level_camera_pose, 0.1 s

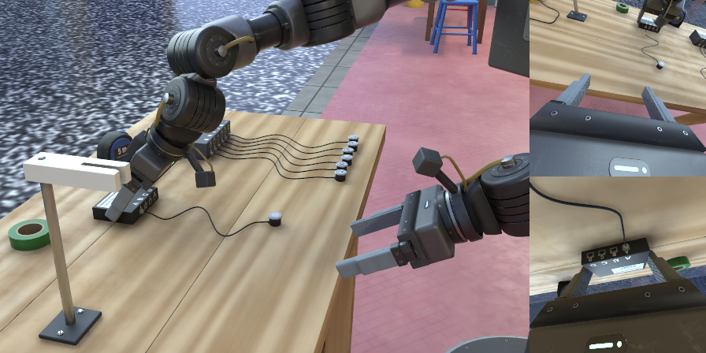R -224 446 875, -56 81 16, -27 0 -96, 94. L 113 404 653, -83 49 26, 30 0 95, 92. Camera 467, 0 42 91, 100 1 0
R444612469444581516473500404094 L528601413417549526530500595092

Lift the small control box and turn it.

R445607468443581515475500403084
